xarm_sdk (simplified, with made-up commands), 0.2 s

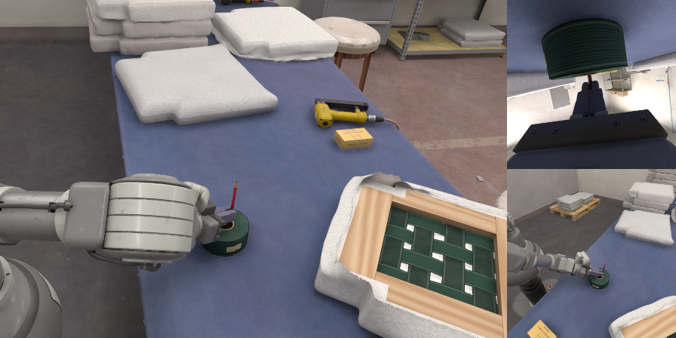R 531 -165 77, 92 -5 -38, 6 100 0, 5. Camera -83 -623 799, 67 44 -61, 61 -78 11
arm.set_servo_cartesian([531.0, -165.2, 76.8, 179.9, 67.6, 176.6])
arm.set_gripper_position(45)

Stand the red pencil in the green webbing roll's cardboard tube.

arm.set_servo_cartesian([531.2, -165.4, 77.5, 180.0, 67.6, 176.7])
arm.set_gripper_position(271)
